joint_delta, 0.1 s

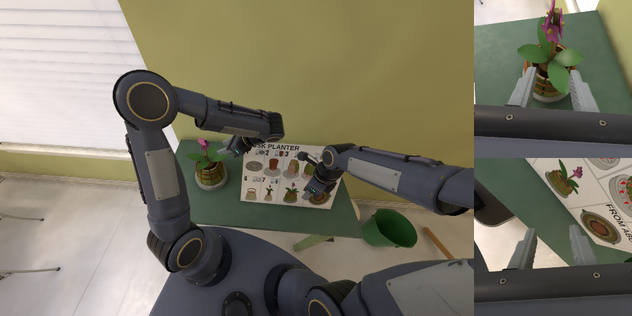R joints -26 20 -10 116 -19 51 -40, 379 -135 183, 0 2 -100, 93 -36 -1, 40. L joints -13 29 21 105 -59 100 145, 402 218 273, 0 73 -69, 100 0 0, 40. Torso joints 531. Base. Camera 42 26 736, 57 21 -80, 35 -94 0

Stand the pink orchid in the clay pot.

L487485545434569519476540
